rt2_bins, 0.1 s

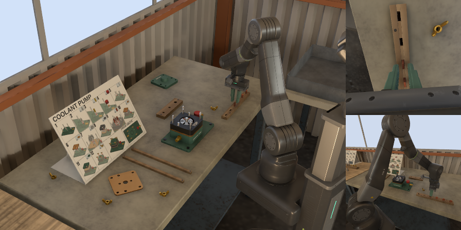R 502 -218 52, 0 0 -100, 95 32 0, 18. Base. Camera -678 1226 1169, 63 -55 -55, -65 -76 1

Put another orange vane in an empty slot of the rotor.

0 128 128 126 128 128 128 214 128 128 128
